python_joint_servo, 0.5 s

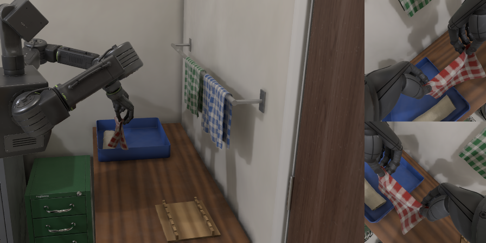R joints 117 -2 -112 99 86 -64 112, 444 131 210, -18 17 -97, 97 -10 -20, 2, tips 13 34 103, 17 48 104, 4 50 105, -11 46 102, -23 47 92. L joints 120 68 -122 115 95 -56 27, 473 255 210, -24 -7 -97, -92 35 20, 1, tips 14 -35 103, 17 -49 105, 3 -48 105, -10 -45 102, -23 -46 91. Torso joints 702. Base. Camera -103 -1432 781, 44 84 -33, 89 -46 2
right.servo_j([2.039, -0.035, -1.962, 1.721, 1.498, -1.111, 1.959])
right.gripper.move(0.002)
right.move_thumb(0.013, 0.034, 0.103)
right.move_index(0.017, 0.048, 0.104)
right.move_middle(0.004, 0.050, 0.105)
right.move_ring(-0.011, 0.046, 0.102)
right.move_little(-0.023, 0.047, 0.092)
left.servo_j([2.098, 1.187, -2.137, 1.999, 1.654, -0.970, 0.472])
left.gripper.move(0.001)
left.move_thumb(0.014, -0.035, 0.103)
left.move_index(0.017, -0.049, 0.105)
left.move_middle(0.003, -0.048, 0.105)
left.move_ring(-0.010, -0.045, 0.102)
left.move_little(-0.023, -0.046, 0.091)
torso.move(0.702)
base.move(0.000, 0.000, 0.000)

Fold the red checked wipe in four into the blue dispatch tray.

right.servo_j([2.040, -0.028, -1.963, 1.729, 1.496, -1.109, 1.959])
right.gripper.move(0.000)
right.move_thumb(0.014, 0.040, 0.100)
right.move_index(0.017, 0.044, 0.103)
right.move_middle(0.004, 0.047, 0.104)
left.gripper.move(0.000)
left.move_thumb(0.013, -0.041, 0.101)
left.move_index(0.017, -0.043, 0.103)
left.move_middle(0.003, -0.047, 0.104)
left.move_ring(-0.010, -0.044, 0.102)
